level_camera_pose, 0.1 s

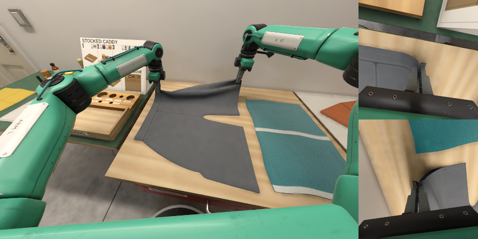R 323 321 614, 0 100 -1, -16 -1 -99, 4. L -120 378 601, 0 100 0, 17 0 99, 6. Base. Camera 586, 0 72 70, 100 0 0
R581580403500600499484499401004 L470595400500600500517500599006 B500500500

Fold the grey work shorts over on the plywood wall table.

R579571397500600499484499401006 L470591398500600500517500599007
